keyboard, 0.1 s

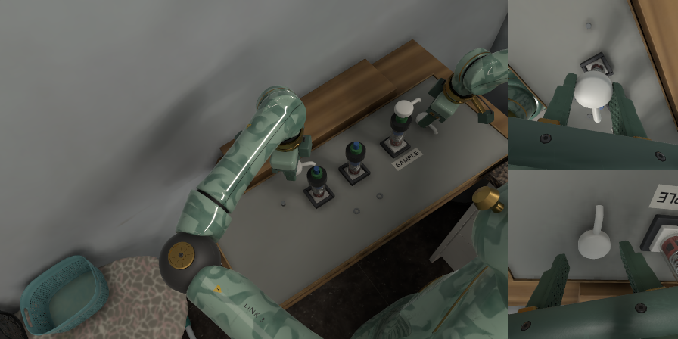R 282 905 587, -24 95 20, -64 0 -77, 58. L -62 771 400, 0 100 0, 21 0 98, 37. Base. Camera 978, -17 87 45, 98 19 0

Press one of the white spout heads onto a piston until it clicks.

L> d9 r3 w2 q4 x10
